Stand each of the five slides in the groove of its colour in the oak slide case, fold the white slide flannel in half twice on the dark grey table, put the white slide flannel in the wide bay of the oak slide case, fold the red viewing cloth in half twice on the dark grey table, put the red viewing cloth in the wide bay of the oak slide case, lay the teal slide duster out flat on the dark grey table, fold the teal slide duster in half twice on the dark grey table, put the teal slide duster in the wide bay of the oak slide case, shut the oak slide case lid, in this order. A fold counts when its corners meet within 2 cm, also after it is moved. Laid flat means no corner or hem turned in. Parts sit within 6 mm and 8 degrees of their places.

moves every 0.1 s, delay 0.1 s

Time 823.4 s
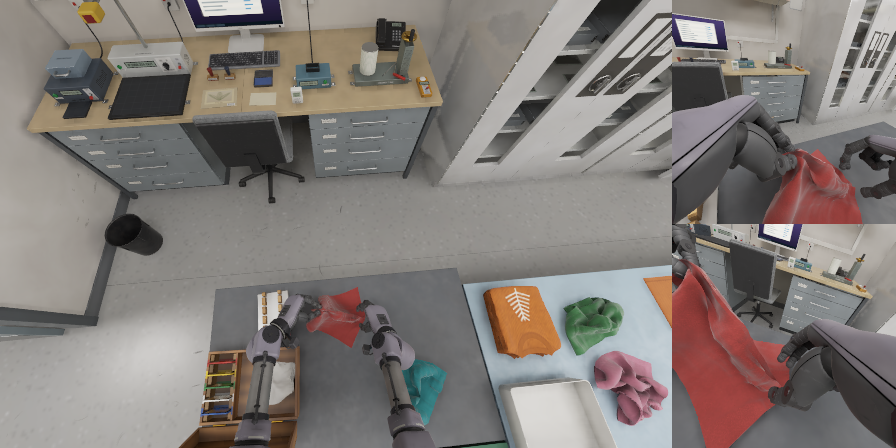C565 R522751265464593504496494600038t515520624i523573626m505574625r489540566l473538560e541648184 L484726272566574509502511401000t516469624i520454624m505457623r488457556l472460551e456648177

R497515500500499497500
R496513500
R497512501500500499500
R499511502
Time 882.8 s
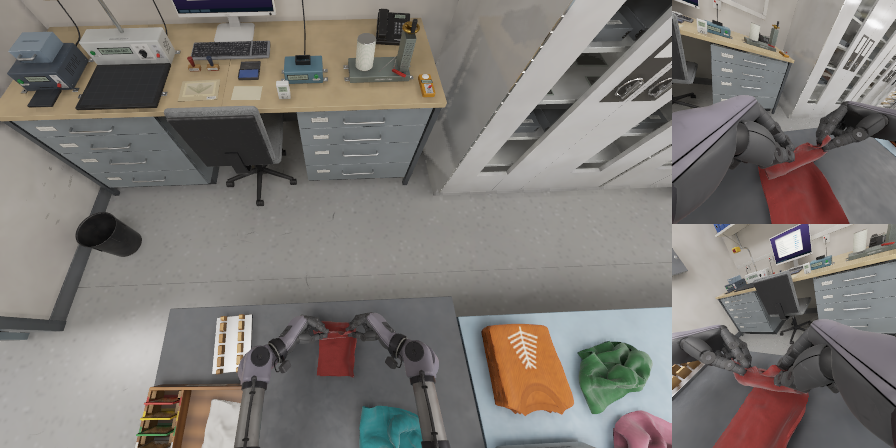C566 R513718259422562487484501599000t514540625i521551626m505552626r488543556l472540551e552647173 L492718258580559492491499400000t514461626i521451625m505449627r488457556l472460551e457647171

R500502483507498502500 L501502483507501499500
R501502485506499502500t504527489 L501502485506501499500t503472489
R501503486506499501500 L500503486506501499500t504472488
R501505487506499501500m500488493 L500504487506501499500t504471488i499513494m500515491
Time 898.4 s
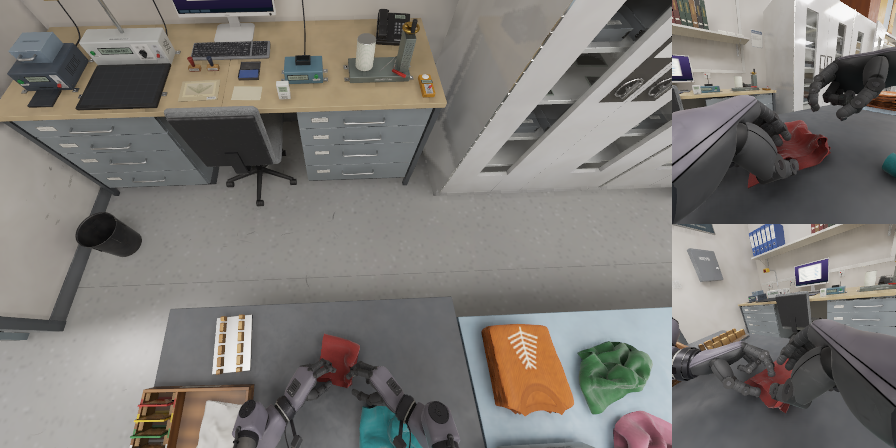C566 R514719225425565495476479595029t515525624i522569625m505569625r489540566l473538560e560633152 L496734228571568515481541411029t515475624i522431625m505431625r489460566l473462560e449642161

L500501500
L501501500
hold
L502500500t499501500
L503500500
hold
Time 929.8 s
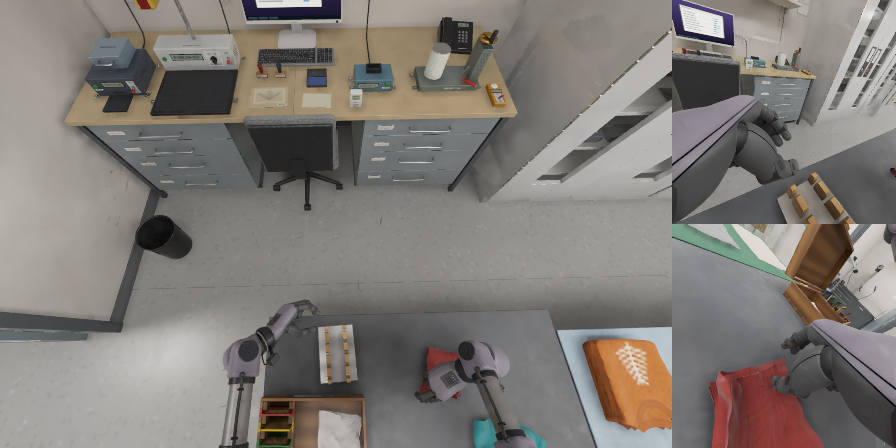C566 R579737220491599494417489445053t517535625i526602626m505604625r489540566l473538560e590642179 L485706265575566496487509401029t515475624i522431625m505432625r489460566l473462560e454645170

hold
hold
R500501500
R500502500
R500502500
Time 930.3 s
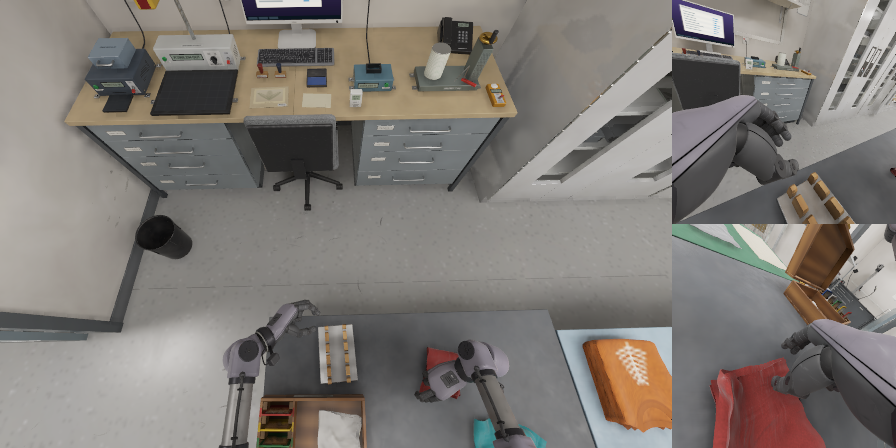C566 R579738220491599494417489445053t517535625i526602626m505604625r489540566l473538560e589642179 L485706265575566496487509401029t515475624i522431625m505432625r489460566l473462560e454645170

R500502500
R500502500
R500502500
hold
hold
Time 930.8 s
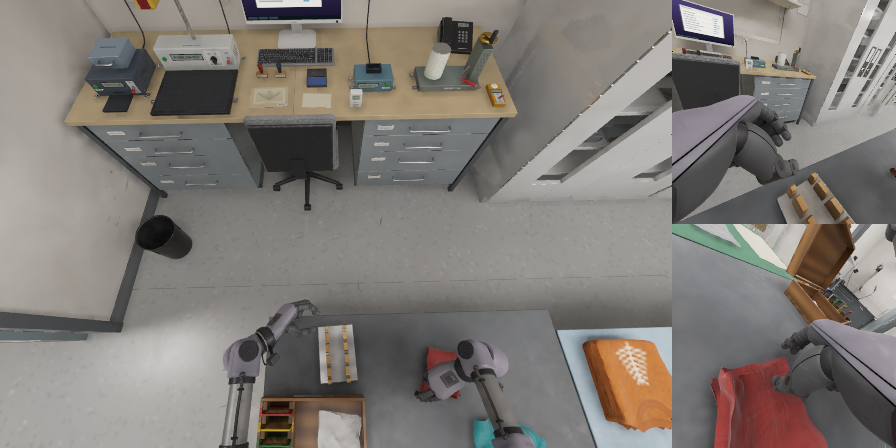C566 R579739220491599494417489445052t517536624i526602626m505604625r489540566l473538560e589642180 L485706265575566496487509401029t515475624i522431625m505432625r489460566l473462560e454645170

R497501500500502500500
R495501500500505500500
R493501501500507500500
R492501501500509500500
R491501502500510500500
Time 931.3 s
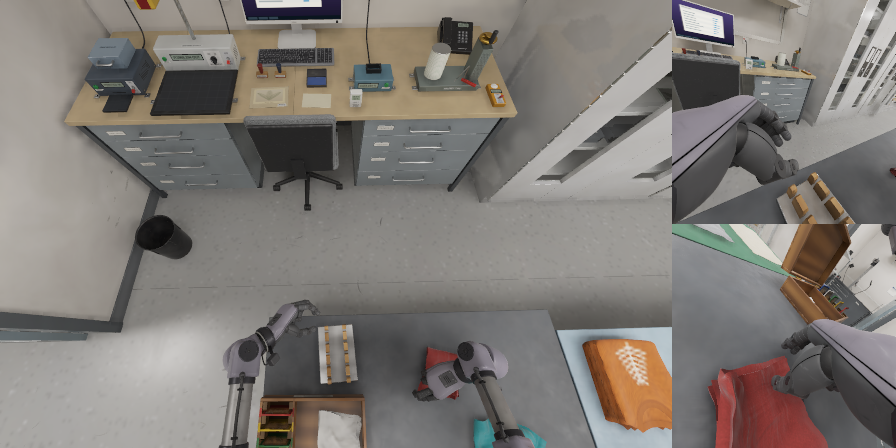C566 R577739220491599495414490450052t517536624i526602626m505604625r489540566l473538560e589642179 L485706265575566496487509401029t515475624i522431625m505432625r489460566l473462560e454645170

R490501502500512500500
R488501504500514501500
R487501504500515501500
R487501505501516500500
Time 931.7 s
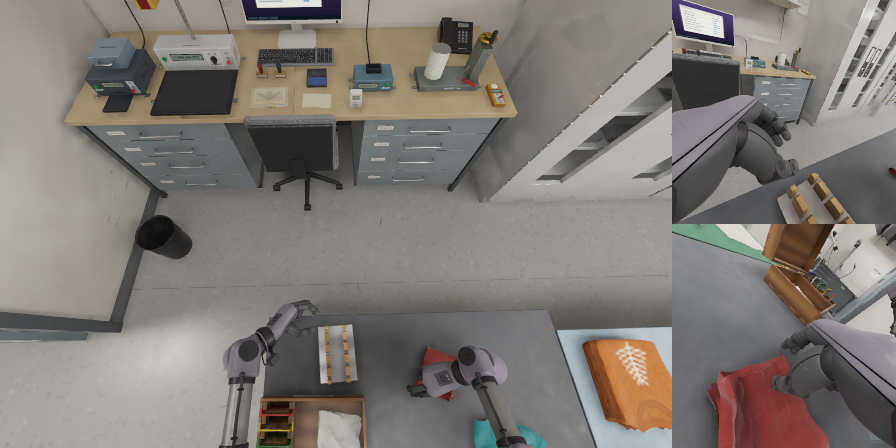C566 R573739222490599496407490466052t517536624i526602626m505604625r489540566l473538560e589641176 L485706265575566496487509401029t515475624i522431625m505432625r489460566l473462560e454645170

R487501506501516500500
R487501507500516501500
R488501508500516501500
R489501508500516500500
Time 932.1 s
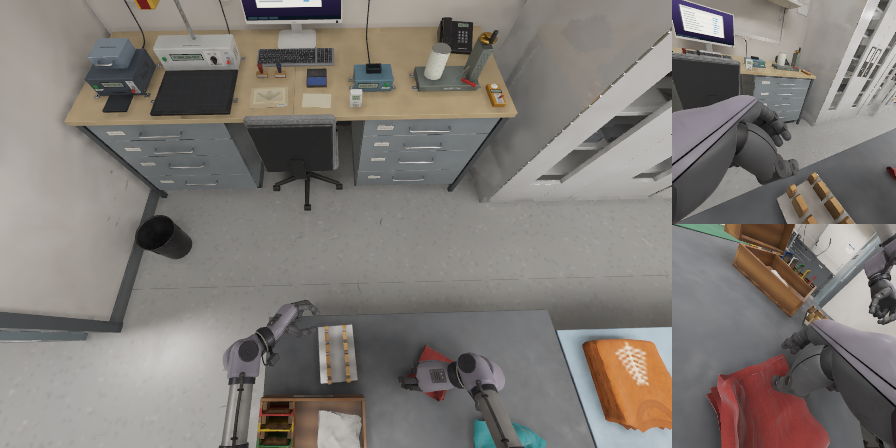C566 R568739224490599499401490488052t517536624i526602626m505604625r489540566l473538560e588639173 L485706265575566496487509401029t515475624i522431625m505432625r489460566l473462560e454645170

R489501508500516500500
R489501510501516501500
R490501510501516501500
R491501510500516500500
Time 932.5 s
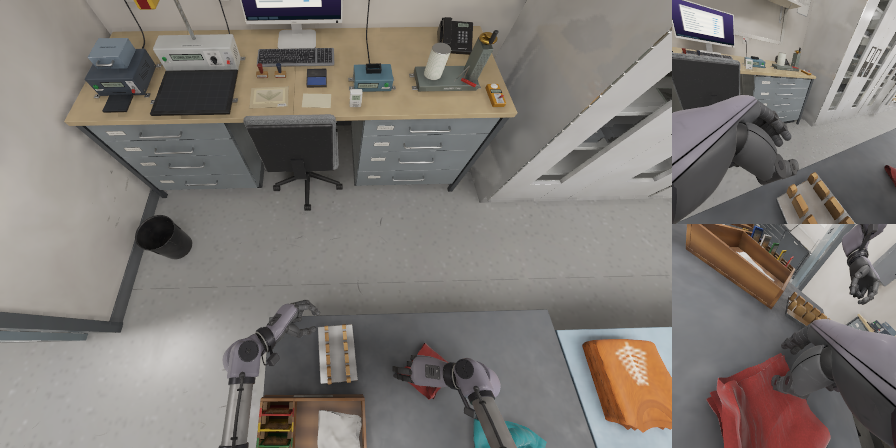C566 R564739228490599501401490511052t517536624i526602626m505604625r489540566l473538560e586639170 L485706265575566496487509401029t515475624i522431625m505432625r489460566l473462560e454645170

R492501511500516500500
R492501512500516500500
R493501512500516500500
R494501512501515500500
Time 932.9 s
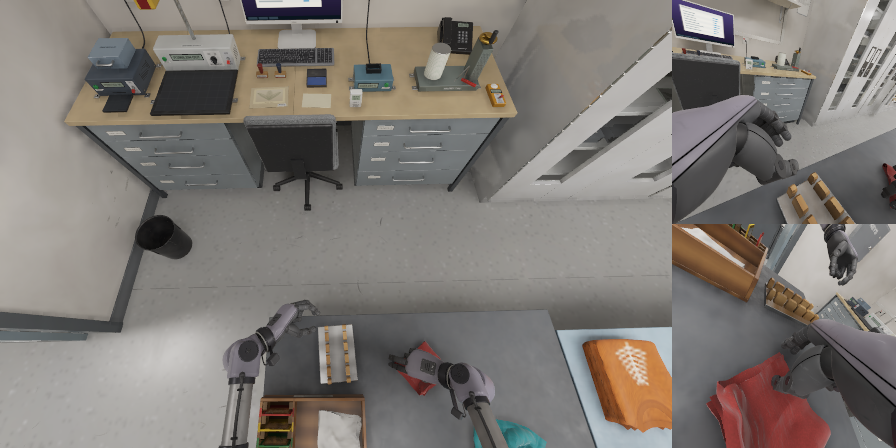C566 R560739233490599503407490534052t517536624i526602626m505604625r489540566l473538560e583638167 L485706265575566496487509401029t515475624i522431625m505432625r489460566l473462560e454645170

R495501511501514500500
R496501507500510500500
R498501503
hold
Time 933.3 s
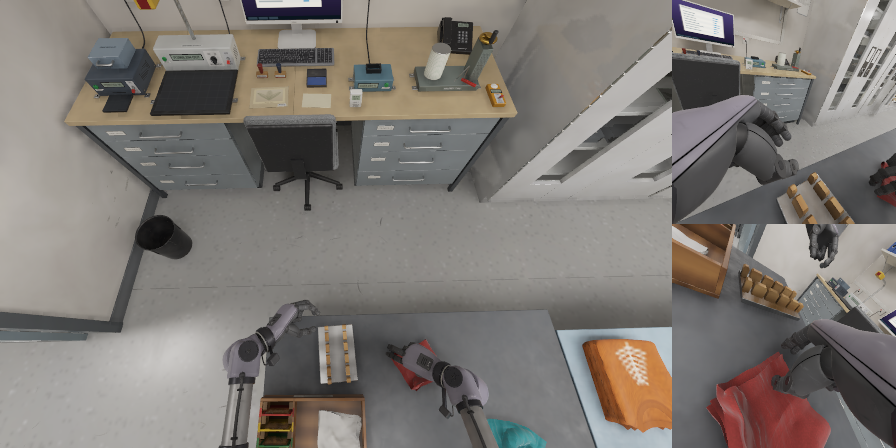C566 R558739237491599505415490551052t517536624i526602626m505604625r489540566l473538560e579639165 L485706265575566496487509401029t515475624i522431625m505432625r489460566l473462560e454645170

hold
R499501502501502500500
R499501504501505500500
R499501506500508500500
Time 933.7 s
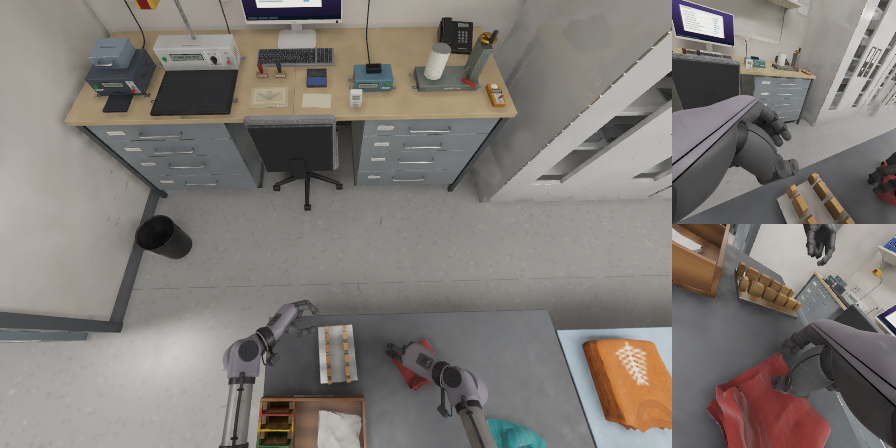C566 R558739238491599506416490554052t517536624i526602626m505604625r489540566l473538560e579639165 L485706265575566496487509401029t515475624i522431625m505432625r489460566l473462560e454645170

R499501508500510500500
R499501510500512500500
R499501511500513500500
R499501512501515500500
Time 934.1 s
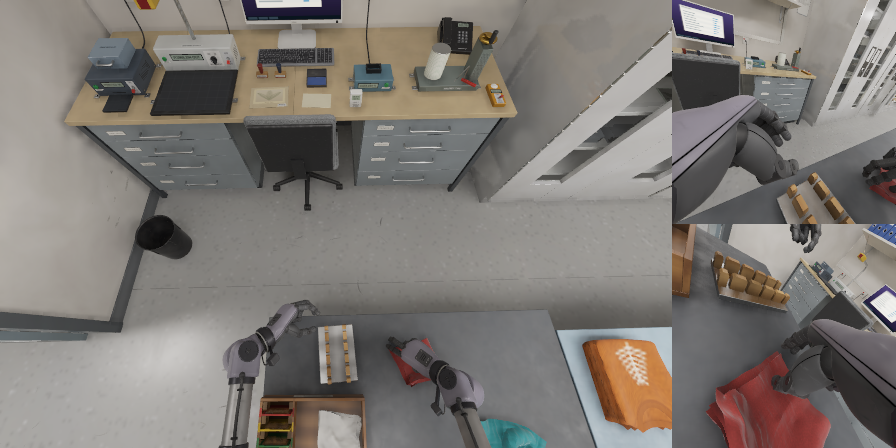C566 R558739241492599506426490566052t517536624i526602626m505604625r489540566l473538560e576639164 L485706265575566496487509401029t515475624i522431625m505432625r489460566l473462560e454645170

R500501514501517500500
R500501514500518500500
R501501514500518500500
R502501513501518500500
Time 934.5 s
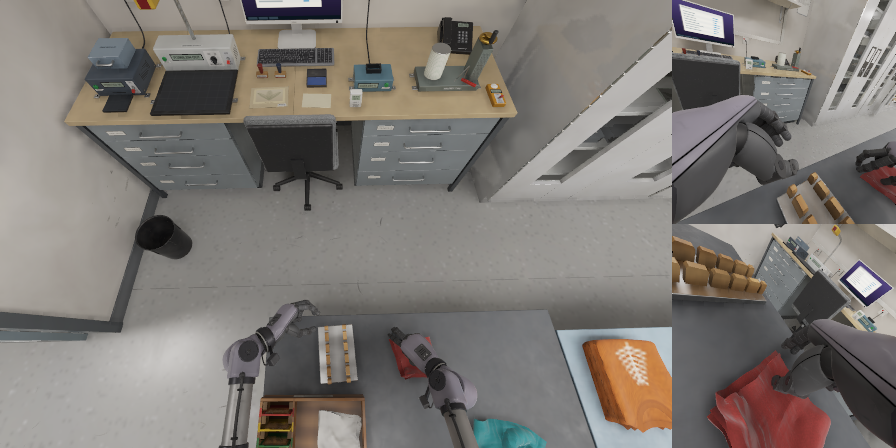C566 R558739247494599508444490582052t517536624i526602626m505604625r489540566l473538560e571640164 L485706265575566496487509401029t515475624i522431625m505432625r489460566l473462560e454645170

R504501513501518500500
R505501513500518499500
R505501513500517499500
R505501513500517500500
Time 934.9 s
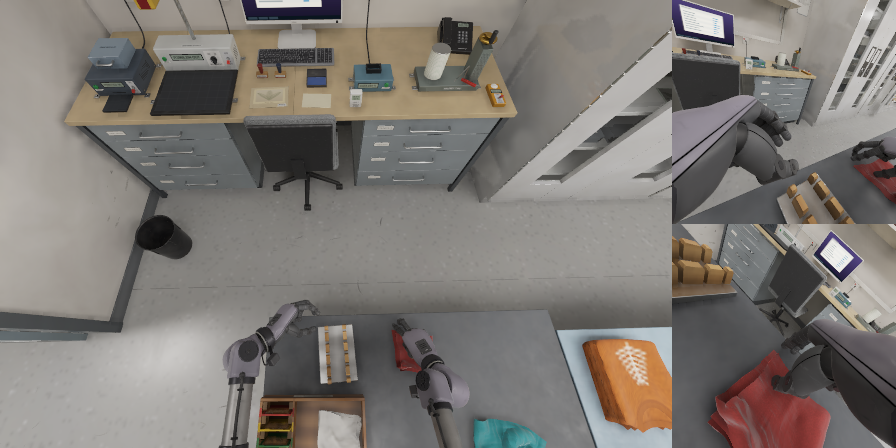C566 R560739251496599510465490593052t517536624i526602626m505604625r489540566l473538560e563641164 L485706265575566496487509401029t515475624i522431625m505432625r489460566l473462560e454645170

R506501513500517500500
R506501513501516499500
R506501512501515499500
R506501511500513499500
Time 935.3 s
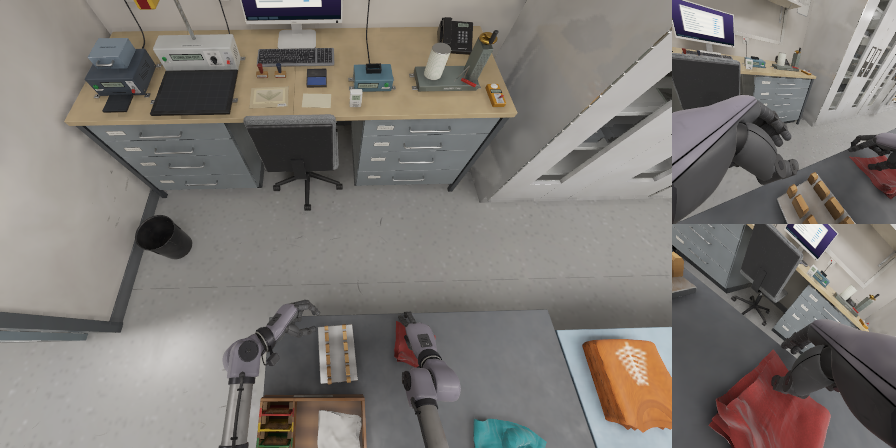C566 R562739257499599510491490599052t517536624i526602626m505604625r489540566l473538560e557642167 L485706265575567496487509401029t515475624i522431625m505432625r489460566l473462560e454645170

R505501511500512500500
R505501511501511500500
R503501510501509500500e512504507
R503501509501507500500e513503506
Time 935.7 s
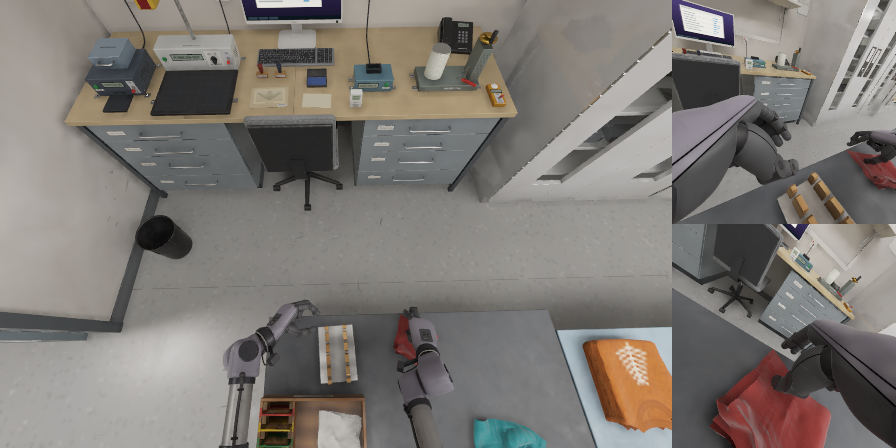C566 R565739262501599510508490599052t517536624i526602626m505604625r489540566l473538560e556644170 L485706265575567496487509401029t515475624i522431625m505432625r489460566l473462560e454645170

R502501505500504500500e508502504
R501500503500502500500t500499500
hold
hold
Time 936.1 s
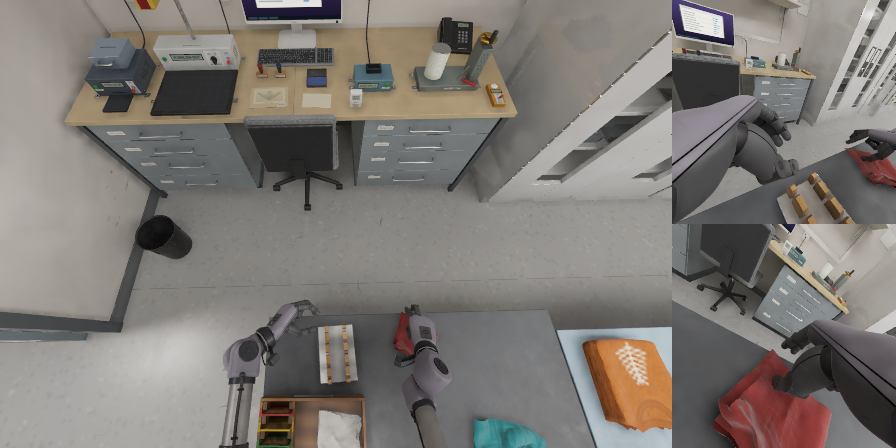C566 R565739263501599510513490599051t517537624i526602626m505604625r489540566l473538560e559645172 L485707265575566496487509401029t515475624i522431625m505432625r489460566l473462560e454645170

hold
R505499505499501499500
R504500506496500500500
R500501506493498501500
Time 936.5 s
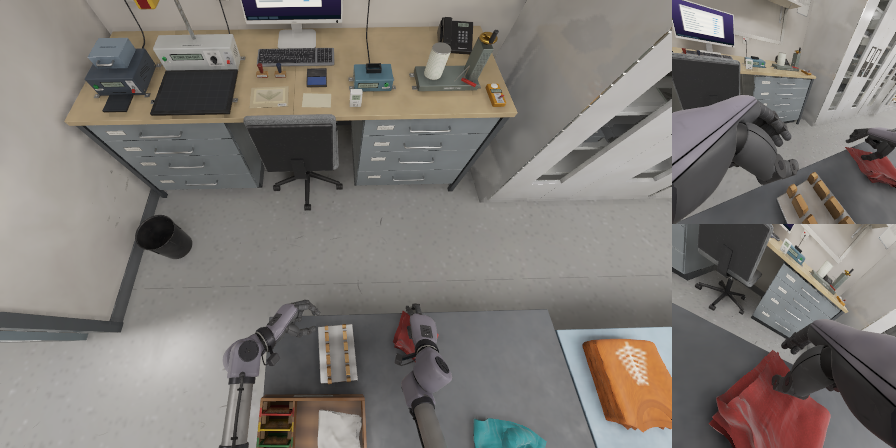C566 R567739264502600509514491599051t517537624i526602626m505604625r489540566l473538560e558645172 L485706265575566496487509401029t515475624i522431625m505432625r489460566l473462560e454645170

R496502505492498501500
R498502505491498501500
R499502505491498501500
R500502506491499501500
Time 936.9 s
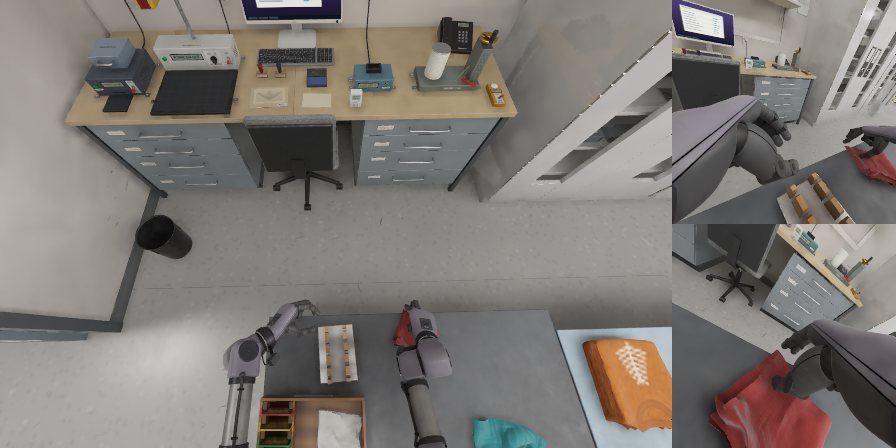C566 R566739266500600497511503599052t516536624i526602626m505604625r489540566l473538560e555646176 L485706265575566496487509401029t515475624i522431625m505432625r489460566l473462560e454645170

R500502506491499501500
R500502506491499501500
R501502506490499501500
R501502506490499501500
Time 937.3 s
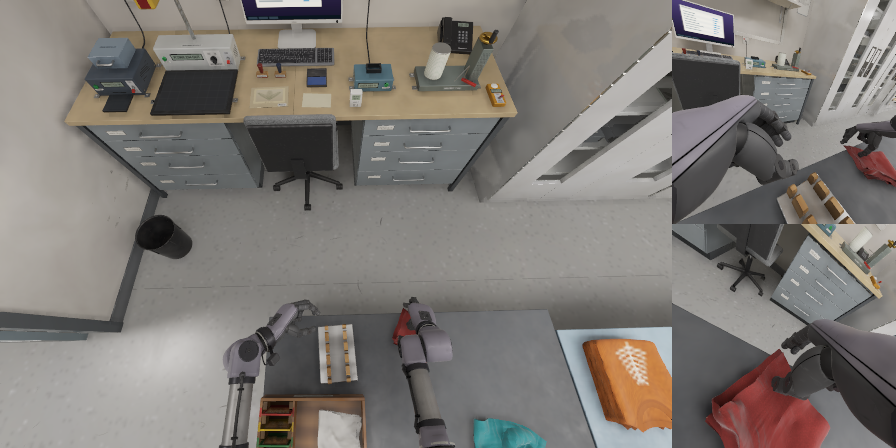C566 R565740268498599484509516598053t516535624i526602626m505604625r489540566l473538560e555648181 L485706265575566496487509401029t515475624i522431625m505432625r489460566l473462560e454645170

R501502506490499500500
R501502506490499500500
R501502506490499501500
R501502505489499501500
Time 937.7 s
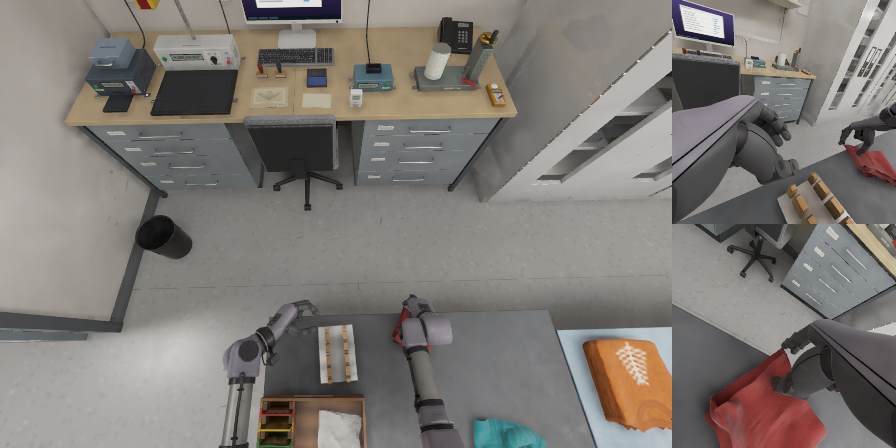C566 R566740270498595469507531595054t517534624i526602626m505604625r489540566l473538560e556651189 L485706265575567496487509401029t515475624i522431625m505432625r489460566l473462560e454645170

R500502505489498500500
R500502506489498500500
R500502506489499501500
R501502505489499501500
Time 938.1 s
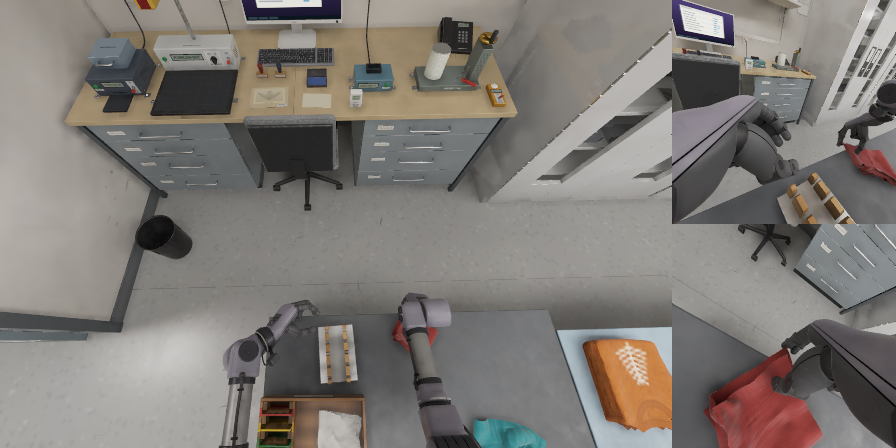C566 R566741271498589454505546588054t517534624i526602626m505604625r489540566l473538560e557652199 L485706265575567496487509401029t515475624i522431625m505432625r489460566l473462560e454645170

R500502505489499501500
R500502505489499500500
R501502505489499500500
R501502505489499500500
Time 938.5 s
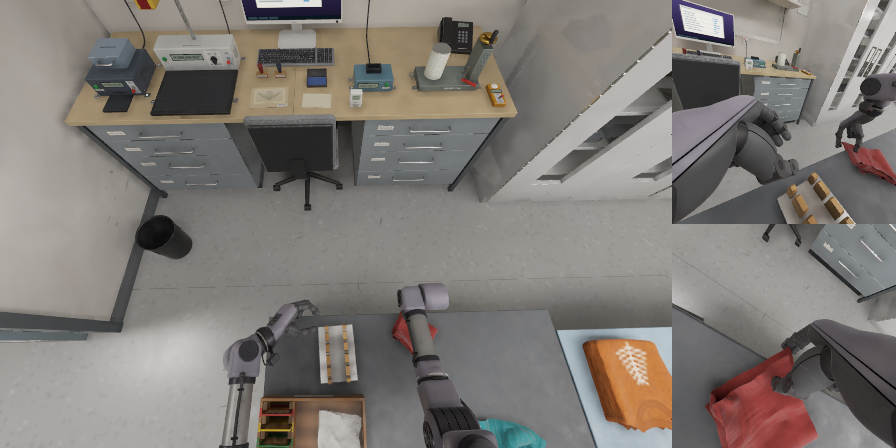C566 R566741273498580440503560580054t517534624i526602626m505604625r489540566l473538560e558653210 L485706265575567496487509401029t515475624i522431625m505432625r489460566l473462560e454645170

R501502505489499500500
R500503505488499500500
R500503505488499500500
R500502505488498501500
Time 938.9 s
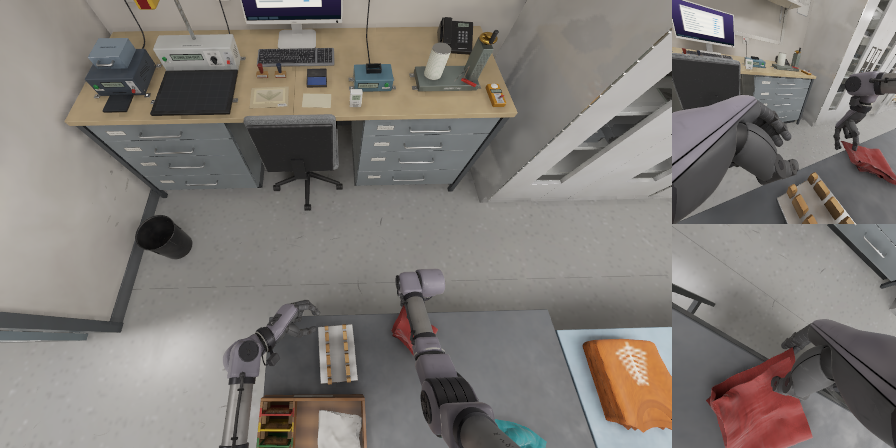C566 R566742274498569428502572569054t517534624i526602626m505604625r489540566l473538560e558652223 L485706265575567496487509401029t515475624i522431625m505432625r489460566l473462560e454645170

R500502504489498501500
R500501503493499500500
hold
hold
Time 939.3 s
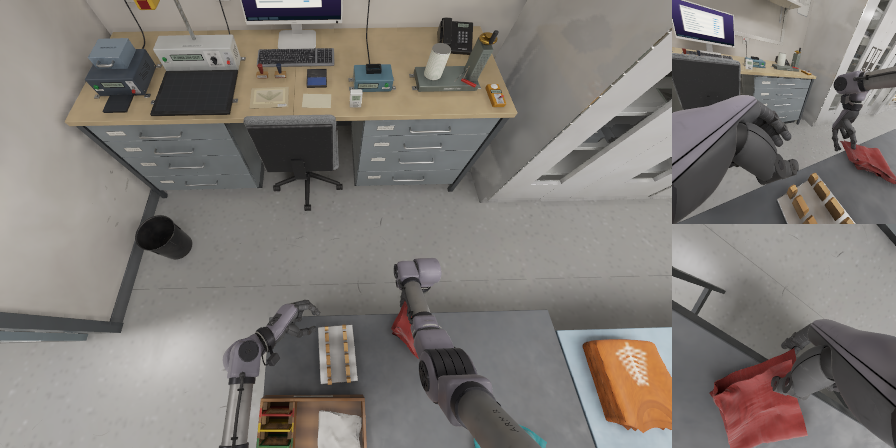C566 R566742276499557418500582557053t517535624i526602626m505604625r489540566l473538560e558648236 L485706266575567496487509401029t515475624i522431625m505432625r489460566l473462560e454645170

hold
Ri500504499m500495501
Ri500501500m500490501
Ri499490503m500490501
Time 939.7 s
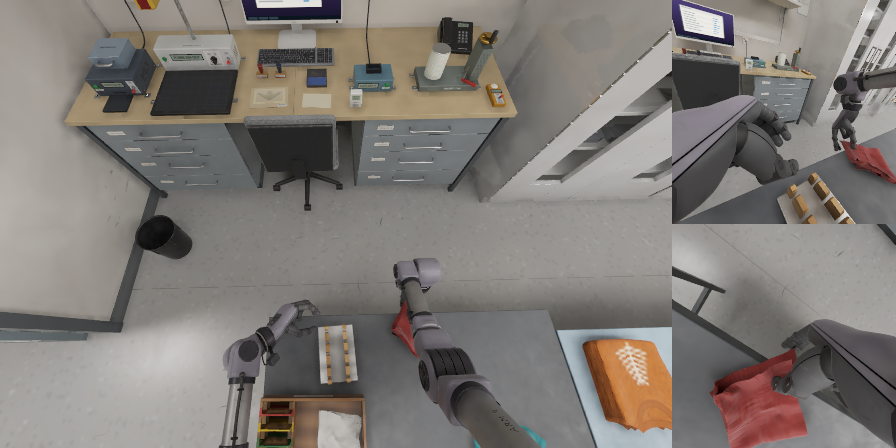C566 R566742275500558418500582558053t517535624i526604625m505601626r489540566l473538560e557648236 L485706265575566496487509401029t515475624i522431625m505432625r489460566l473462560e454645170

Ri499490503m500490500
Ri499490502m500491500
Ri499491501m500492500
Ri499491501m500493500
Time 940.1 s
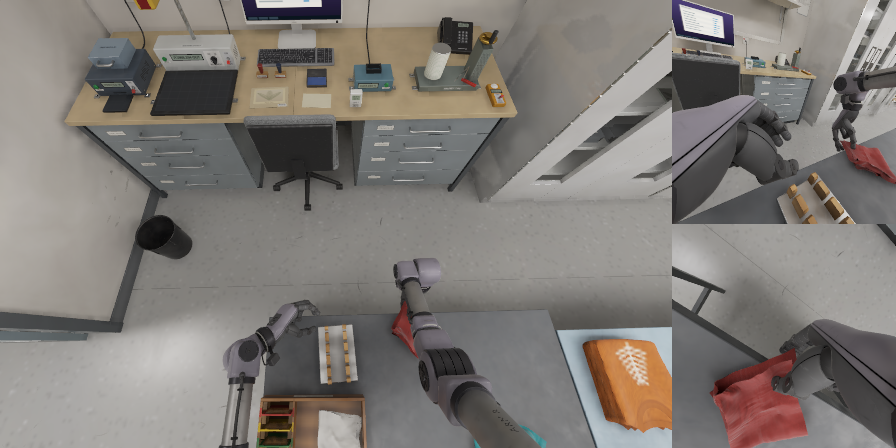C566 R566742275500558418500582558039t517535624i524591628m505588626r489540566l473538560e557648236 L485706265575566496487509401029t515475624i522431625m505432625r489460566l473462560e454645170

Ri499490501m500493500
Ri499492500m500493500
Rm500493500
Rm500493500
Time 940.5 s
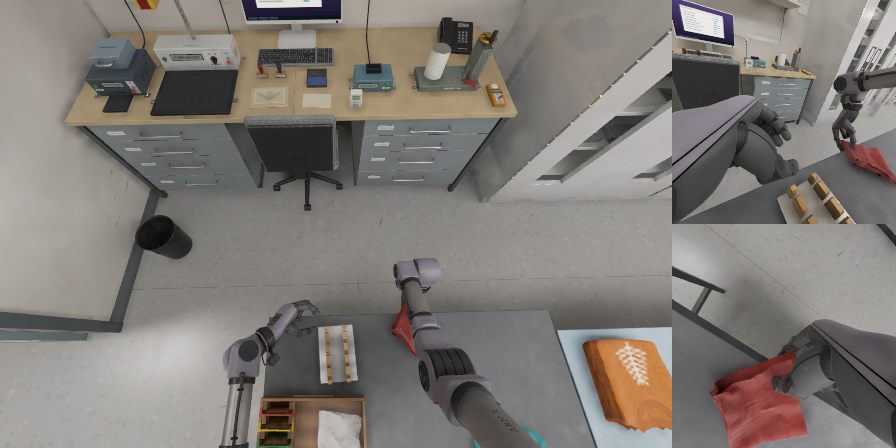C566 R566742275500558418500582558029t517535624i523579629m505579626r489540566l473538560e557648236 L485706265575566496487509401029t515475624i522431625m505432625r489460566l473462560e454645170

Ri500496500m500493500
Rm500493499
Rm500493499
hold
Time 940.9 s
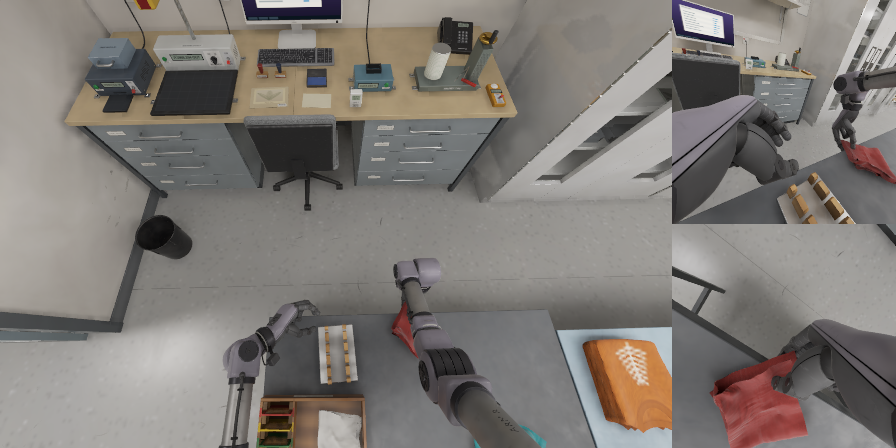C566 R566742275500558418500582558022t517535624i523575629m505570626r489540566l473538560e557648236 L485706265575566496487509401029t515475624i522431625m505432625r489460566l473462560e454645170

hold
hold
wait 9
R500500500503500500500
R500499500505500500500
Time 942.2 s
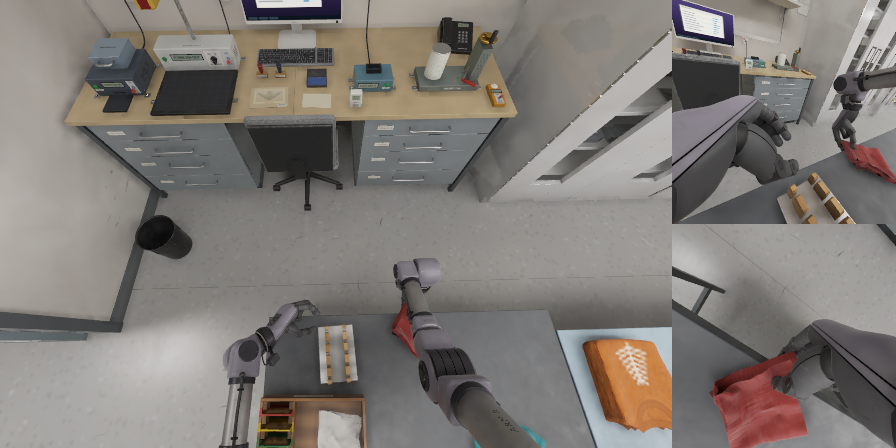C566 R566742276500558419500581558020t517535624i523574629m505566625r489540566l473538560e557648236 L485706265575566496487509401029t515475624i522431625m505432625r489460566l473462560e454645170

R500499499506500500500
R500499500506500500500
R500499500506500500500
R500498501506500500500
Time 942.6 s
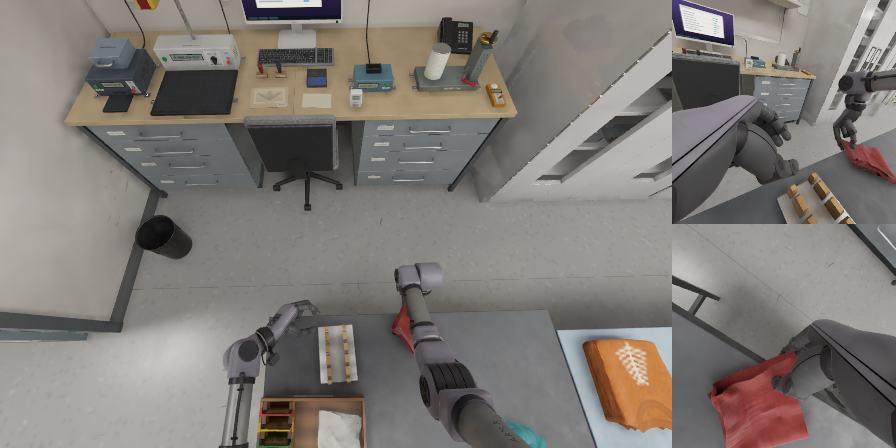C566 R566742276500564423500577564020t517535624i523574629m505566625r489540566l473538560e558650229 L485706265575566496487509401029t515475624i522431625m505432625r489460566l473462560e454646170

R500498500507500500500
R500498500506500500500
R500499500504501500500
hold
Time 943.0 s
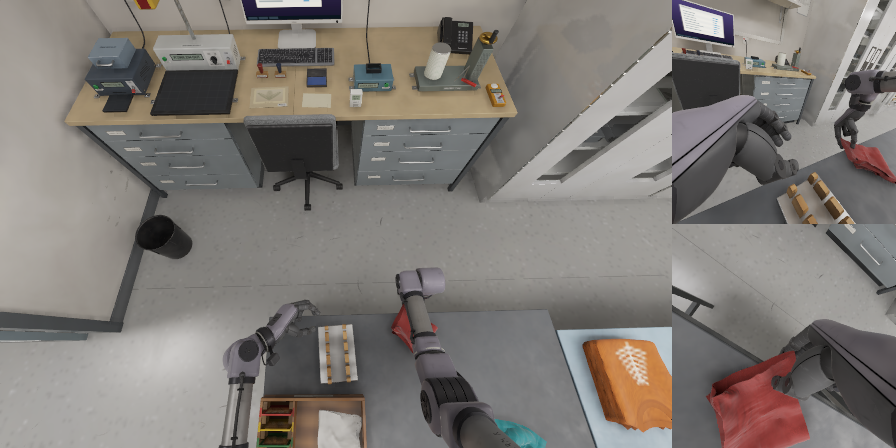C566 R566741276500571430500570571020t517535624i523574629m505566625r489540566l473538560e558652223 L485706265575566496487509401029t515475624i522431625m505432625r489460566l473462560e454645170

R500500500500500500500
hold
Rt498500500i498482497m500499500
Rt498503500i498477496m500495500
hold
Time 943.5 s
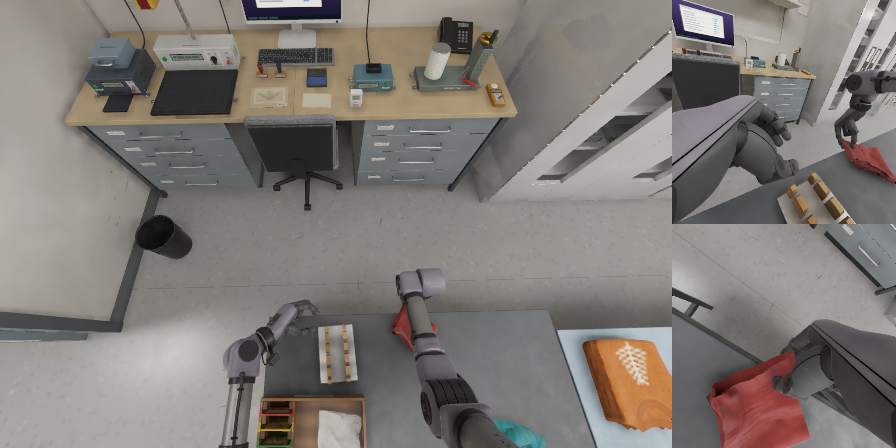C566 R566741276499572431501569572014t516535624i522564627m505565625r489540566l473538560e558652222 L485706265575566496487509401029t515475624i522431625m505432625r489460566l473462560e454645170

Rt500503500i499491499m500495500
Rt500505500i499494500m500495500
R500500500t500506499i499493498m500495500
Rt500502499m500495500
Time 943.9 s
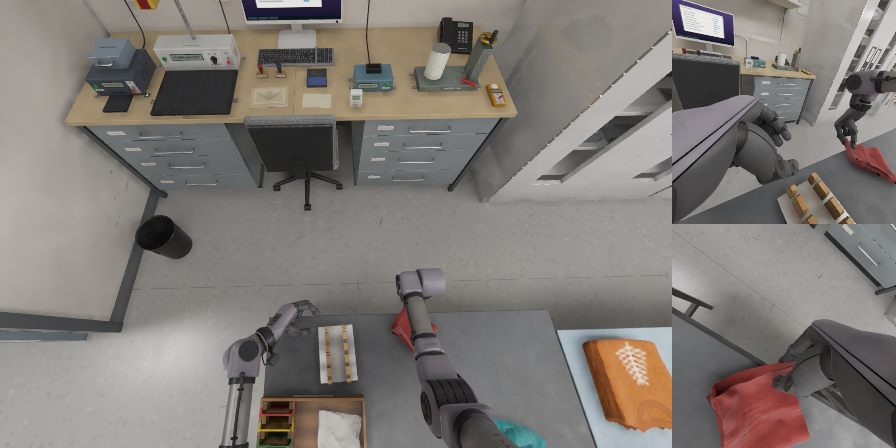C566 R566741276499572431501569572006t515535626i521553626m505559625r489540566l473538560e558652222 L485706265575566496487509401029t515475624i522431625m505432625r489460566l473462560e454646170

Rm500495500
Ri500498499m500495500
Rm500494499
Rm500494499
Rt501507498i500497499m500497498
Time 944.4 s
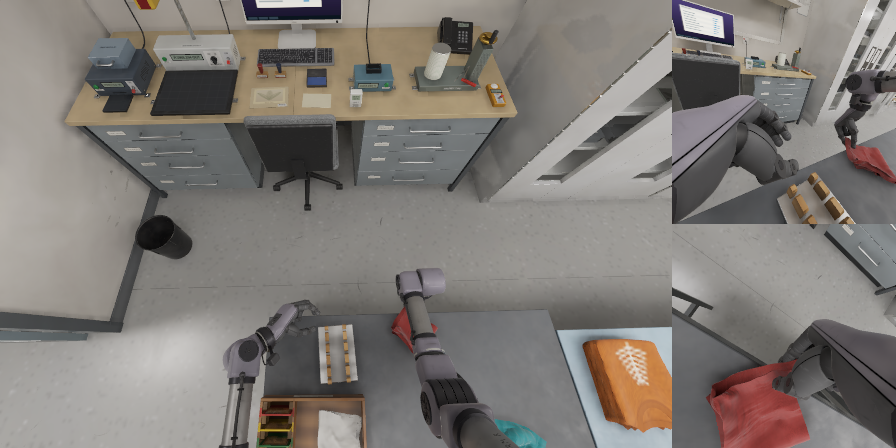C566 R566741276499572431501569572004t514534625i521552626m505553626r489540566l473538560e558652222 L485706265575566496487509401029t515475624i522431625m505432625r489460566l473462560e454645170

Rt501511497i500494498m500496497r500500498l500500498
R500500499r500500497
R500499499l500500498
Rr500501498l500500498
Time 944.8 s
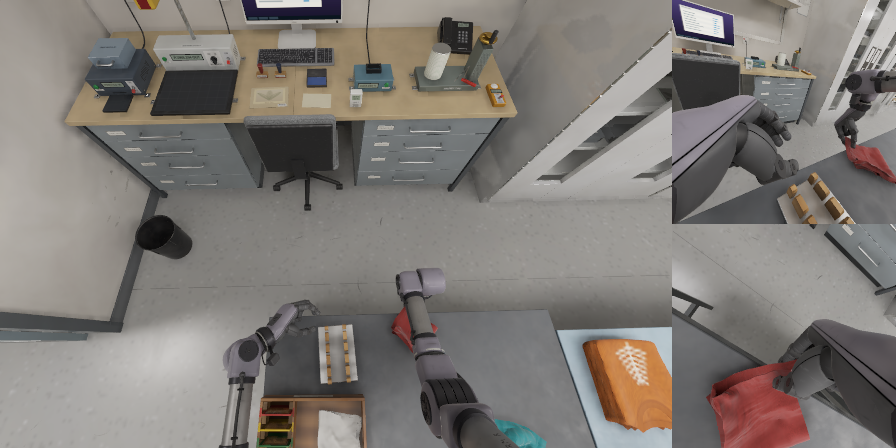C566 R566741276499572431500569572002t514535625i521552626m505553625r489540564l473538558e558652222 L485706265575566496487509401029t515475624i522431625m505432625r489460566l473462560e454646170

R500499499r500501498
hold
hold
R500499499
hold
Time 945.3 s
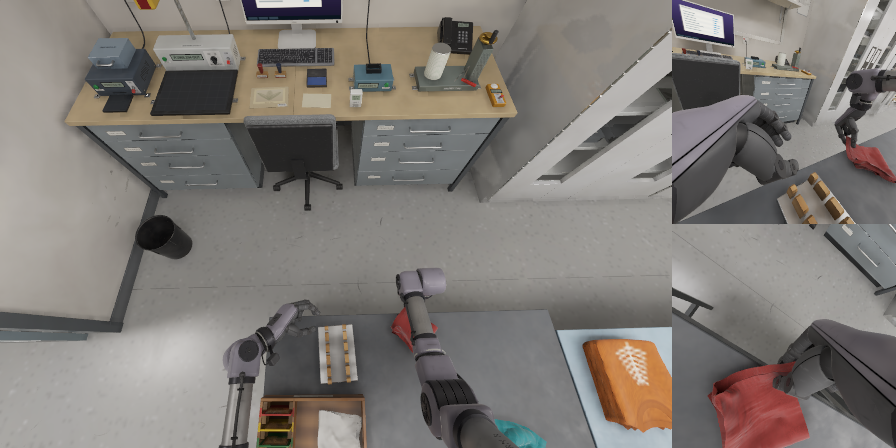C566 R566741276499572431500569572002t514535625i521552626m505553625r489541562l473538556e558652222 L485706265575566496487509401029t515475624i522431625m505432625r489460566l473462560e454645170

hold
hold
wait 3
R500493499502501500500
R500485499504502500500
